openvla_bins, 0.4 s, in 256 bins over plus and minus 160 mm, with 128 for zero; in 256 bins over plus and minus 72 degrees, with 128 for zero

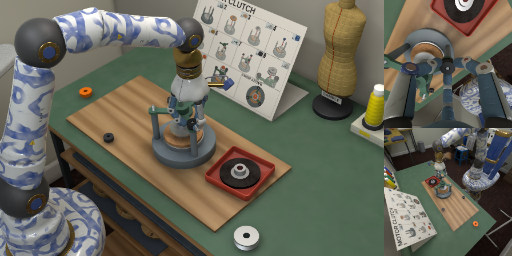R 2 -16 1413, 5 75 66, -56 57 -61, 25, tips 0 -20 147, 17 10 146, -19 10 146. Base. Camera 1872, -5 -75 -66

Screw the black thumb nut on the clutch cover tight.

128 127 128 127 113 115 57 128 123 128 130 130 128 125 130 129 128 128 128
